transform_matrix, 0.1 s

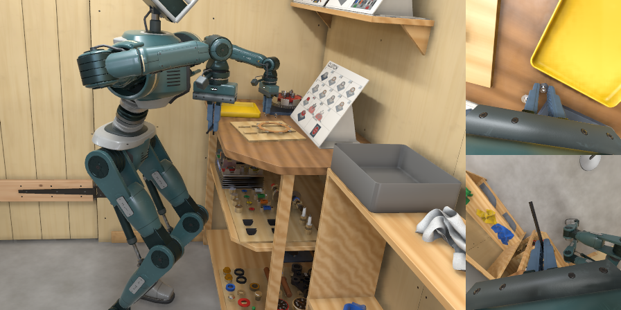R 382 -356 1027, 0 0 -100, -99 -13 0, 4. L 345 490 868, 0 0 -100, -64 77 0, 17. Base. Camera 758 -1472 1388, -25 90 -35, 95 30 7
right matrix: 0.131 -0.991 -0.001 0.382 -0.991 -0.131 -0.003 -0.356 0.003 0.002 -1.000 1.027; gripper: 0.004
left matrix: -0.772 -0.635 -0.001 0.345 -0.635 0.772 0.000 0.490 0.001 0.001 -1.000 0.868; gripper: 0.017
base: 0.000 0.000 0.000

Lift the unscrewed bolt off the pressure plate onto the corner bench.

right matrix: 0.131 -0.991 -0.001 0.382 -0.991 -0.131 -0.004 -0.356 0.004 0.002 -1.000 1.027; gripper: 0.000
left matrix: -0.771 -0.636 -0.001 0.345 -0.636 0.771 -0.002 0.490 0.002 -0.001 -1.000 0.883
